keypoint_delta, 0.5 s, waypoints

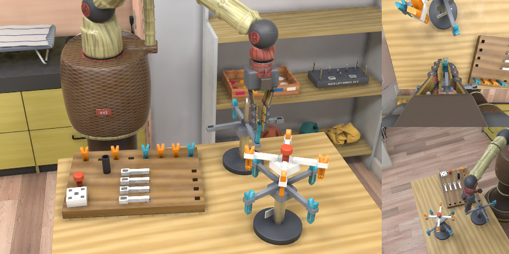R 203 825 1316, 2 100 -7, -98 0 -21, 13. Camera 1059, 0 54 84, 100 0 0

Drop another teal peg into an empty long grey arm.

R499506501496499498505499500
